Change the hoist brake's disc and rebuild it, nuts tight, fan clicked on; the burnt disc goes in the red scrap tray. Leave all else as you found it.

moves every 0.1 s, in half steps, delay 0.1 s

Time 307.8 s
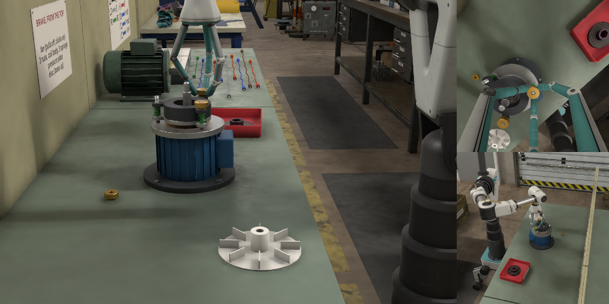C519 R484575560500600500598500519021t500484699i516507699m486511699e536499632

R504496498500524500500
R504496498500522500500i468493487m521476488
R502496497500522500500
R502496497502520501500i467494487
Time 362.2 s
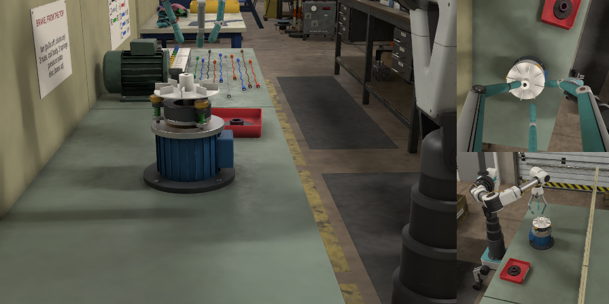C519 R485543551499600500595501467060t500464699i531518700m469518700e531488625

R550458520e536488525
R530474509
hold
hold
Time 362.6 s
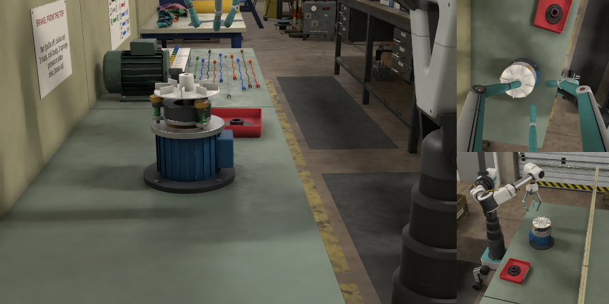C519 R492538553500600500595501467060t500464699i531518700m468518700e535486627

hold
hold
hold
hold
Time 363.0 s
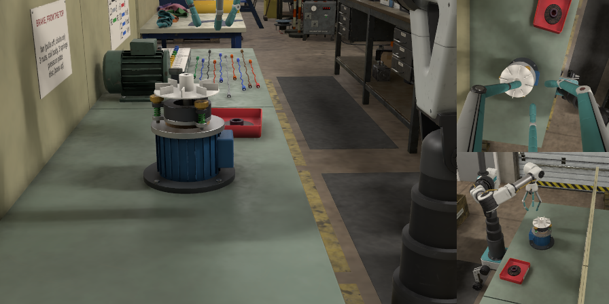C519 R492538553500600500595500467060t500464699i531518700m468518700e535486627

hold
hold
hold
hold
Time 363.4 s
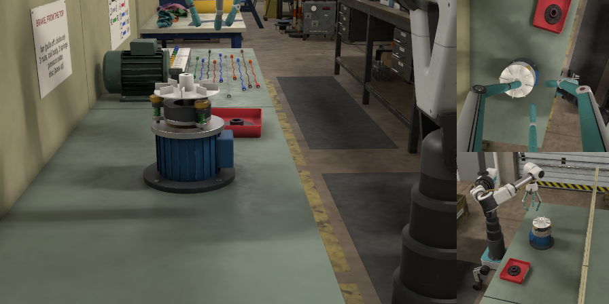C519 R492538553500600500595500467060t500464699i531518700m468518700e535486627

done
